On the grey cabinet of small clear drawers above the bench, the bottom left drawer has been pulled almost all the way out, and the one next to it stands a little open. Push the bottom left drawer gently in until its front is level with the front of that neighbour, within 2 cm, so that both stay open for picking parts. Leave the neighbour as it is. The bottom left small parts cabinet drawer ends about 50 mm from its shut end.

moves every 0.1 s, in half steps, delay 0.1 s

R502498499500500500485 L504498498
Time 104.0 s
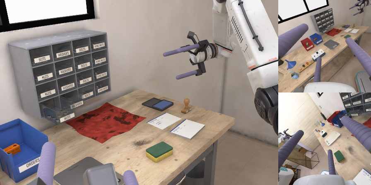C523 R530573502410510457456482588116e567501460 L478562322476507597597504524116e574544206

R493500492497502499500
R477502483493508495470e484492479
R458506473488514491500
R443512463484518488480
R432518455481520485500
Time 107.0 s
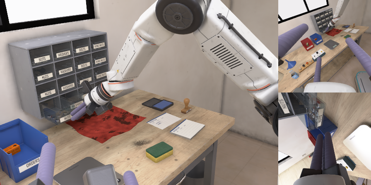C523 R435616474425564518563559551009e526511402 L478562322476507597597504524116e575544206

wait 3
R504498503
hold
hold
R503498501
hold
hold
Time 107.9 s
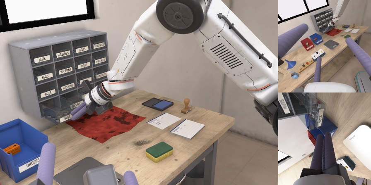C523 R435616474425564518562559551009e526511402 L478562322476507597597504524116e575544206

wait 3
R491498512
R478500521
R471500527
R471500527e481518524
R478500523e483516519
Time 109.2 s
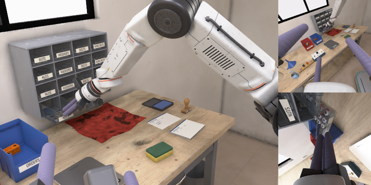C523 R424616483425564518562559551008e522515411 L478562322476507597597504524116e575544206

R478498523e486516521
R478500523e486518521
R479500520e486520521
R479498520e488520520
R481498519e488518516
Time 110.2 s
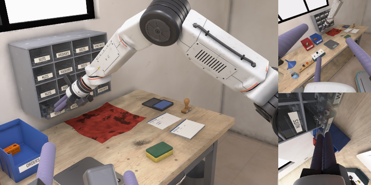C523 R414616493425564518562559551008e517521421 L478562322476507597597504524116e575544206

R499498503
hold
hold
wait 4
R520496491
R541492482
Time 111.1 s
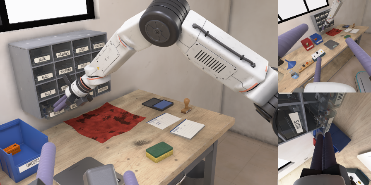C523 R414616493425564518563559551008e517522421 L478562322476507597597504524116e575544206

R560484472e522466470
R575476466500500500538e529460461
R584464466e540452460
R585456467499498498540e550448461
R577452474499498498540e551452468
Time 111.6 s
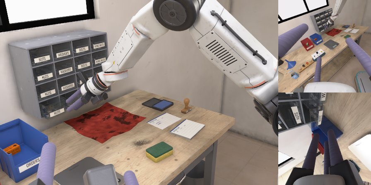C523 R432610485425563518562559552044e525511412 L478562322476507597597504523116e575544206

R565454481499500498540e547460474
R546462488500500500540e538470482
R531472494500500500526e526482488
R517486498e511492494
hold
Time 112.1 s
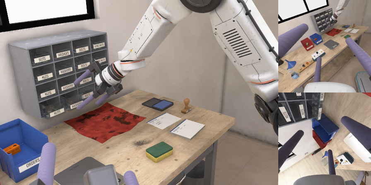C523 R445600481425563518562559552116e538500405 L478562322476507597597504523116e574544206

hold
hold
hold
hold
hold
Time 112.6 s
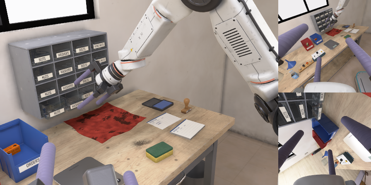C523 R445600481425564518562559552116e538500405 L478562322476507597597504524116e574544206

hold
hold
hold
hold
hold
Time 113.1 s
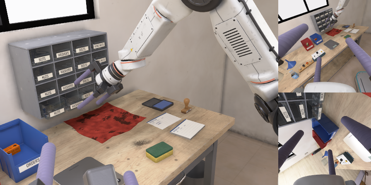C523 R445600481425564518562559552116e538500405 L478562322476507597597504524116e575544206

done
